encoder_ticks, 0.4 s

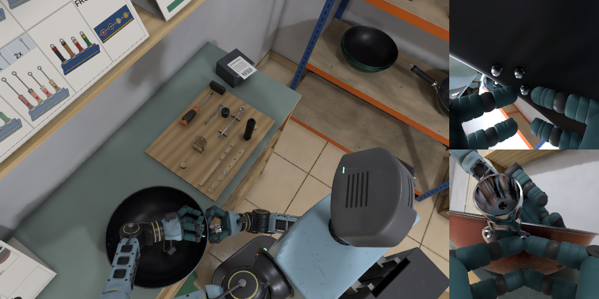R joints -19 -3 -39 87 130 -41 -64, 302 180 61, 41 86 31, 87 -47 16, 0, tips 19 -8 109, 19 7 109, -19 5 108, -19 -5 107. L joints 65 74 -104 103 -18 70 7, 306 167 94, -32 -93 -19, 76 -14 -63, 11, tips 19 14 109, 19 -14 109, -19 -14 109, -19 14 109. Torso joints 727. Base. Camera 105 348 1090, 32 -34 -88, -60 -80 9
1827,2011,1602,3040,3527,1582,1316,0,19,-8,109,19,7,109,-19,5,108,-19,-5,107,2787,2888,868,3222,1849,2845,2128,11,19,14,109,19,-14,109,-19,-14,109,-19,14,109,727,0,0,2048

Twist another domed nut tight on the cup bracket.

1829,2012,1600,3037,3532,1582,1330,0,19,9,91,19,-17,79,-19,-16,83,-19,16,82,2786,2888,868,3221,1850,2846,2127,12,19,14,109,19,-14,109,-19,-14,109,-19,14,109,727,0,0,2048
